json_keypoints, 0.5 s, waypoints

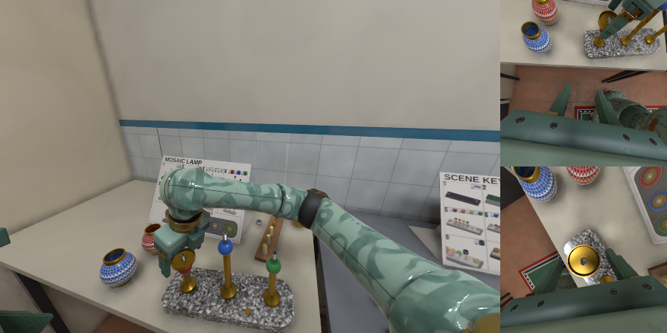R 548 -103 134, 24 10 -97, 40 -92 1, 81. L 484 97 180, 23 -45 -86, -89 -46 0, 45. Base. Head -36 20. Camera 201 -55 482, 76 -55 -34, -59 -81 0
{"right": {"points": [519.3, -115.0, 249.4, 528.4, -56.8, 133.3, 568.3, -149.3, 133.8]}, "left": {"points": [456.3, 151.1, 283.4, 454.9, 82.3, 179.9, 512.5, 112.2, 179.6]}, "base": [0.0, 0.0, 0.000], "head": [-0.628, 0.350]}

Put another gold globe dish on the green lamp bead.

{"right": {"points": [527.0, -182.2, 293.1, 548.9, -128.4, 176.7, 564.5, -227.5, 177.1]}, "left": {"points": [456.0, 151.3, 283.6, 454.7, 82.5, 180.1, 512.3, 112.3, 179.9]}, "head": [-0.626, 0.351]}
